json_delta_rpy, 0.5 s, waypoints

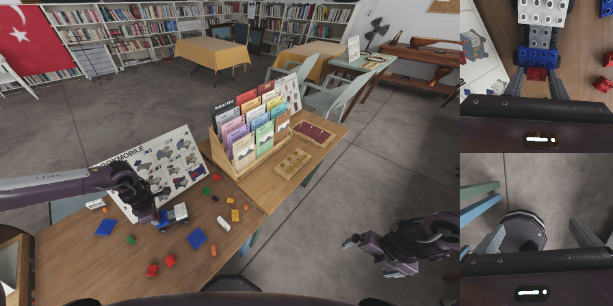R 236 -450 104, -1 0 -100, -63 -77 0, 110. L 388 309 69, 0 1 -100, -92 -38 0, 40. Base. Head 0 46. Camera 134 -1 715, 70 0 -72, 0 -100 0

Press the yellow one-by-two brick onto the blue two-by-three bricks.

{"right": {"position": {"x": -0.4, "y": 0.2, "z": 0.2}}, "left": {"position": {"x": 7.8, "y": -24.1, "z": 32.8}, "rotation": {"roll": -1.5, "pitch": -0.7, "yaw": 4.7}}, "base": {"forward": -0.1, "left": -0.1, "turn_left": 0.0}, "head": {"pan": 0.1, "tilt": 0.1}}
